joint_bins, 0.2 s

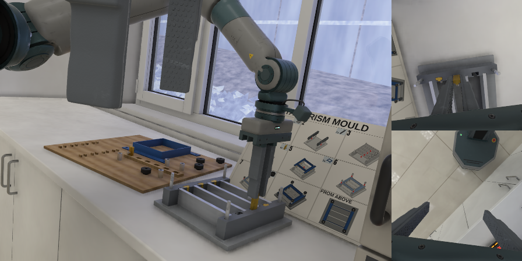R joints 116 38 -85 111 -63 101 -103, 496 -164 347, 0 0 -100, 0 100 0, 128. L joints -50 137 26 104 -66 53 2, 584 379 98, 0 0 -100, -57 -82 0, 17. Torso joints 741. Base. Camera 575 -384 361, -19 96 -19, 97 21 13

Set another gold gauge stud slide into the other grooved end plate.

128 128 128 128 128 128 128 255 126 128 128 128 127 126 128 0 128 128 128 128
